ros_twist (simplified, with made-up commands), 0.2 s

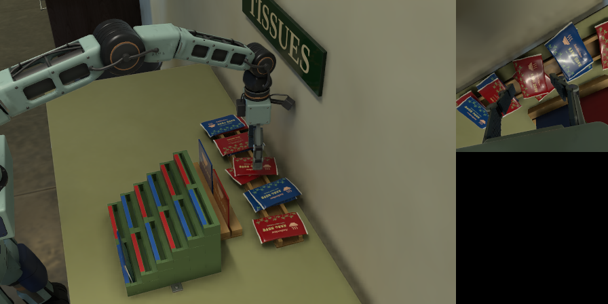R 706 101 80, 0 0 -100, -24 -97 0, 89. Base. Camera 274 -968 971, 25 75 -61, 95 -32 -1

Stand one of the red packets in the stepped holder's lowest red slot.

twist: {linear: {x: -0.001, y: 0.000, z: -0.064}, angular: {x: 0.00, y: -0.01, z: -0.14}}
gripper: {position: 0.089}
cmd_vel: {linear: {x: 0.000, y: 0.000}, angular: {z: 0.00}}
